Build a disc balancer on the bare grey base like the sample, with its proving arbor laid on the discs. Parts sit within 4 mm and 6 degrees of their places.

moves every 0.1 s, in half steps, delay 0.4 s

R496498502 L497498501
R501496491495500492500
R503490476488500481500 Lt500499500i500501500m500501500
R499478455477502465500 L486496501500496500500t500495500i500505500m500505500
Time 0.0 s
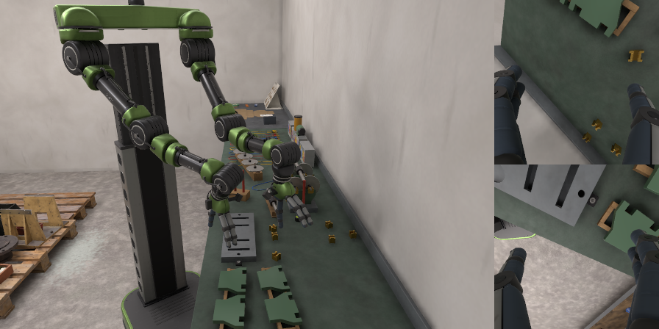C520 R478653500500600500556500417126t500425646i512574647m488574647e418571530 L539643498527588460451548573126t500575645i512426647m488426647e484580579

R490460436467504454500 L468496499501490503500i500505500m500505500
R475440422461506449500 L442496496503480507500t500495500i500505500m500505500
R457418412456506448500 L414496492505470510500t500497501i500502501m500502501
R443404408455508450500 L387496486506460513500t500488503i500509502m500509502
R432396408456510457500 L363498483510450515500t500497501i500502501m500502501
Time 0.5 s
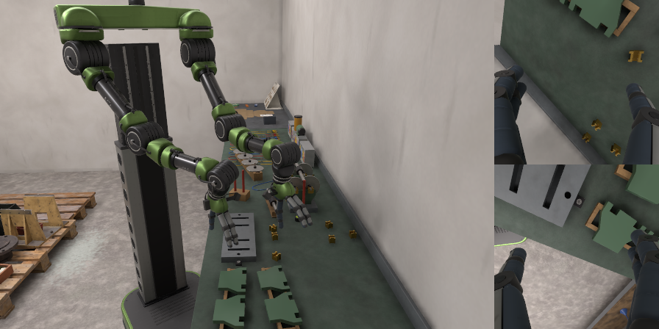C520 R479650493515598489554482418126t500425646i512574647m488574647e409581534 L538643498527588461449548572124t500571646i512430647m488430647e483581579

R424392413457512463500 L350498482510444518500t500490502i500508502m500508502
R418392416458512468500 L344498481509442520500t500505498i500497499m500497499
R412394421460514474500 L343498483509442520500t500499500i500501500m500501500
R410394425462514477500 L344498484509442520500t500507498i500495498m500495498
R408396428465516481500 L343498485511440521500
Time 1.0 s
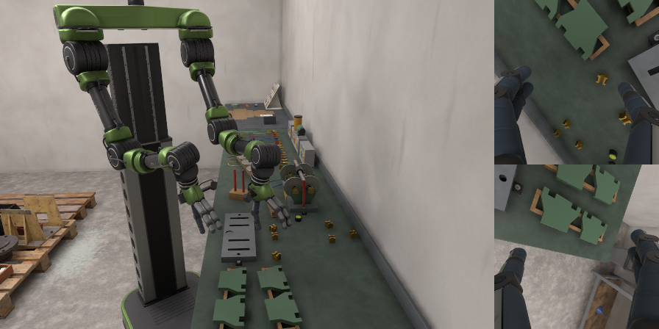C520 R470633476543582462539445426126t500425646i512574647m488574647e391594540 L518643496529592472429540558110t500563648i512436648m488436648e476584579

R404398431465516484500 L344498484509440520500
R400400433466518487500 L344498484509440520500
R396400436468518488500 L344498484509442520500
R394400439467520489500 L344498484508442521500
R392402442467520492500 L344498484508440521500
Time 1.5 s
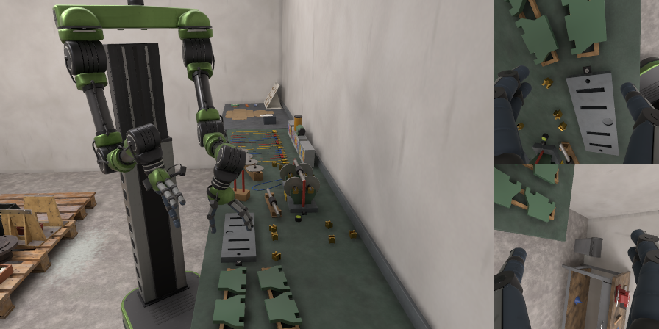C520 R452610459551559437520421442126t500425646i512574647m488574647e378599544 L485643492524597491406525524116t500567646i512434647m488434647e465586577

R391404444469522493500 L346498485508440521500
R389404448468522495500 L345498486509440520500
R385406450470522496500 L348498486509442520500
R383406453469522498500 L346498485509442520500
R383408458471522499500 L352498486509442520500
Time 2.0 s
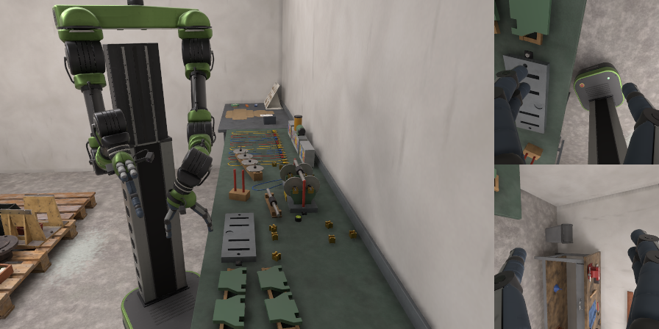C520 R429588445545538419507408461126t500425646i512574647m488574647e371601545 L451643489511599506402512483118t500568646i512433647m488433647e455586575

R381408461472524500500 L363498488508446519500
R383412465473524502500 L382498490506454517500
R389418471476522502500 L408498494503464514500
R406430478479520504500 L437498497502476508500
R426444484485516502500 L467498501501486505500
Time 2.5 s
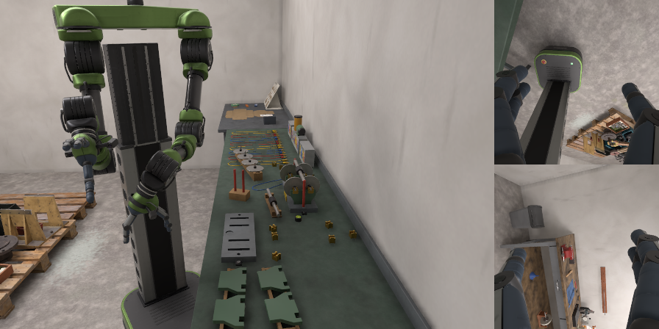C520 R401567433530516406500401483126t500425646i512574647m488574647e366600541 L416643485491599515420502441118t500568646i512433647m488433647e443585574

R450462491489512503500 L487498502
R472478497
hold
hold
hold
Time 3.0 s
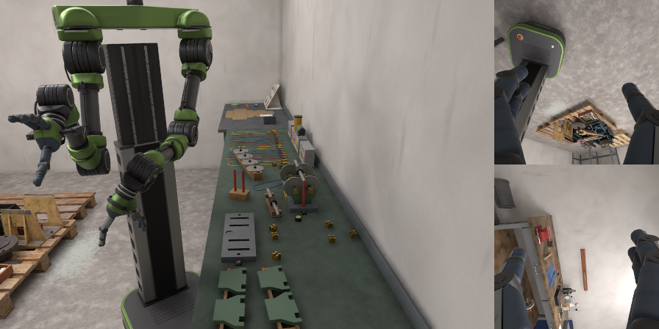C520 R382553428518504402500400496126t500425646i512574647m488574647e363599537 L402643484482597515431499427118t500568646i512433647m488433647e438585574

hold
hold
R502498504
R503496507 L501496505
hold
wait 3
